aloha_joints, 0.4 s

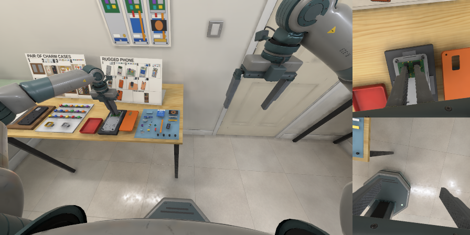R joints 91 46 -59 123 -71 115 -98, 467 -234 1088, 0 0 -100, 0 -100 0, 128. L joints 83 56 -90 89 -94 84 -147, 635 421 842, 0 0 -100, 0 -100 0, 14. Torso joints 657. Base. Camera 134 5 1380, 66 3 -75, 5 -100 0
[1.444, 0.981, -1.564, 1.561, -1.644, 1.471, -2.559, 0.11, 1.589, 0.800, -1.038, 2.148, -1.241, 2.010, -1.716, 1.00, 0.657, 0.000, 0.000, 0.000]

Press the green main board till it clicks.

[1.433, 0.976, -1.582, 1.551, -1.649, 1.443, -2.562, 0.11, 1.587, 0.800, -1.039, 2.148, -1.245, 2.009, -1.717, 1.00, 0.659, 0.000, 0.000, 0.000]
